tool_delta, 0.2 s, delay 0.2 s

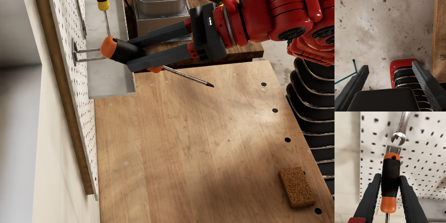R -49 445 525, -94 35 -1, -6 -13 99, 33. L 924 747 443, 0 100 0, -99 0 -15, 80. Camera 1895, 0 74 67, 100 0 0

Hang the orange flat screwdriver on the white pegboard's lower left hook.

R491498511499508501490 L500500500500500500500
